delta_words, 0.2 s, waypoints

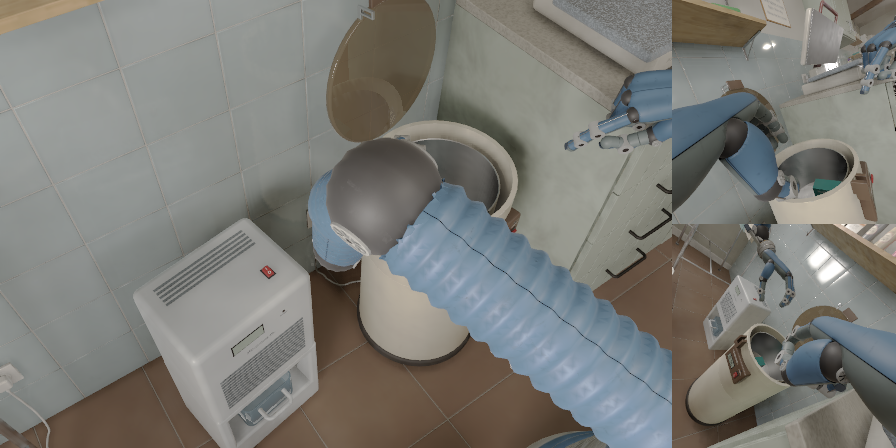R 574 892 917, -18 95 26, -98 -20 5, 0, tips 56 124 151, 50 176 193, 9 64 103, -19 60 95. L 149 929 823, 38 80 47, -14 55 -82, 76, tips 26 -24 198, 37 -126 199, 7 -126 199, -22 -127 194. Camera 1747, 0 78 62, 100 1 0

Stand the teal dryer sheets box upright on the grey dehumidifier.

R right 1 tipaway 0t500500500i500500500m500500500r500499500 L right 40 down 13 away 45 tipnear 3 cw 6 tipleft 11 open 1t500500500i500501500m500500500r500500500
